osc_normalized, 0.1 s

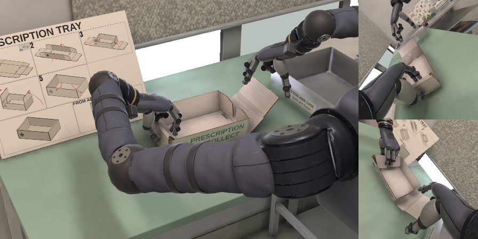R 522 -99 139, 5 2 -100, 93 37 5, 96, tips 15 -12 123, 24 104 125, 6 106 125, -10 41 67, -22 39 60. L 602 160 44, -2 -21 -98, 10 97 -21, 30, tips 15 -26 123, 24 -71 125, 6 -71 125, -10 -40 63, -21 -40 57. Base. Camera -473 782 882, 72 -44 -54, -53 -84 -1

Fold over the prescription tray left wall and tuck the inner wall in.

[0.000, 0.000, 0.000, 0.000, 0.000, 0.000, -1.00, 0.000, 0.000, 0.000, 0.000, 0.000, 0.000, 0.000, 0.000, 0.000, 0.000, 0.000, 0.000, 0.000, 0.000, 0.000, -0.002, 0.002, -0.002, -0.025, 0.009, -0.001, 0.74, -0.001, -0.010, -0.001, 0.000, 0.000, 0.000, 0.000, 0.000, 0.000, 0.000, 0.000, 0.000, 0.000, 0.000, 0.000, 0.000, 0.000, 0.000]
